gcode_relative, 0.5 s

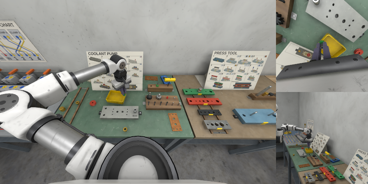R 657 97 107, 1 -1 -100, -67 74 -1, 9. Base. Head 0 49. Camera 248 0 576, 66 0 -75, 0 -100 0

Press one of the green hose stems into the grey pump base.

G91 G1 X-60.6 Y103.7 Z-25.6 A0.1 B-0.1 C7.8 S0.0
